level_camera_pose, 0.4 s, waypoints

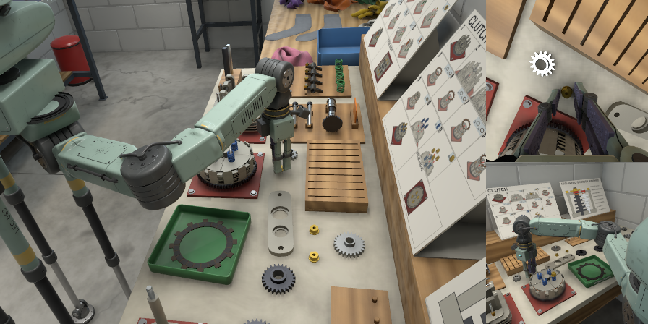R 34 661 847, 1 100 0, 36 0 -93, 25. Base. Camera 691, -6 61 79, 100 9 0
R509665462501600500536500407025 B500500500

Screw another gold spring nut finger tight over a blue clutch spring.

R509668462
